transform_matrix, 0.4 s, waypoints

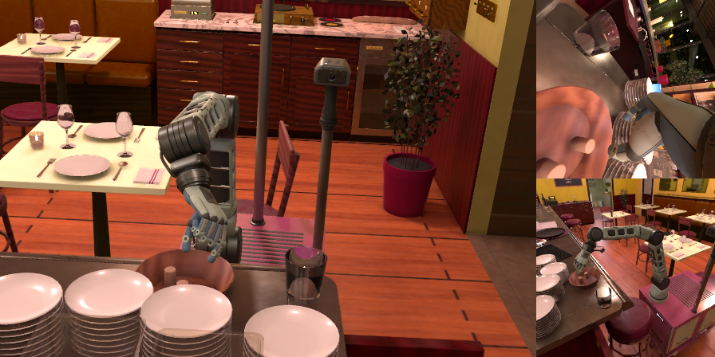R 922 -14 115, 45 -24 -86, 48 88 0, 28, tips 13 11 104, 13 67 105, 5 37 63, -8 34 55, -18 33 50. Camera 1967 168 727, -92 -6 -40, -8 100 5
matrix: -0.754 0.483 0.446 0.922 0.417 0.876 -0.243 -0.014 -0.507 0.003 -0.862 0.115; gripper: 0.028; thumb: 0.013 0.011 0.104; index: 0.013 0.067 0.105; middle: 0.005 0.037 0.063; ring: -0.008 0.034 0.055; little: -0.018 0.033 0.050

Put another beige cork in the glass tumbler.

matrix: -0.684 0.609 0.402 0.929 0.523 0.793 -0.312 -0.039 -0.509 -0.003 -0.861 0.081; gripper: 0.029
